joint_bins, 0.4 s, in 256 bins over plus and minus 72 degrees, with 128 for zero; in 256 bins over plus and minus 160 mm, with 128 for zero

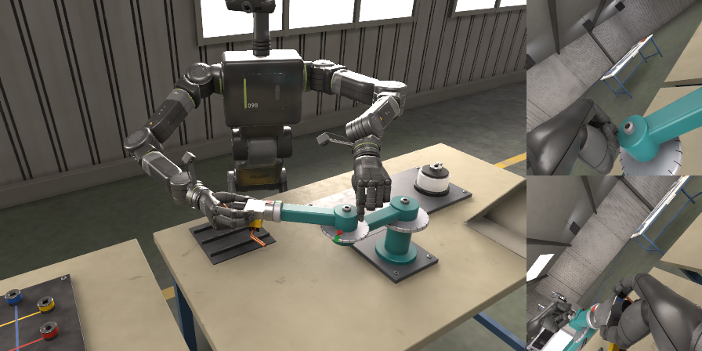R joints 56 38 -60 77 156 -9 -5, 658 -96 203, 22 98 -1, 98 -22 2, 46, tips 15 14 124, 23 75 125, 6 75 124, -10 43 56, -22 42 51. L joints 92 28 -89 65 53 -40 44, 741 150 216, 38 -7 -92, -91 16 -39, 0, tips 21 -44 80, 17 -47 124, 6 -44 75, -10 -40 66, -22 -39 60. Torso joints 315. Base. Camera 1459 -149 731, -87 9 -48, 11 99 -1

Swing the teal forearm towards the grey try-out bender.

127 125 132 121 122 120 131 82 128 128 128 128 128 128 128 128 128 128 128 128 128 128 128 128 128 128 128 128 128 128 0 128 128 128 128 127 129 128 128 128 128 128 128 128 128 128 129 128 128 128
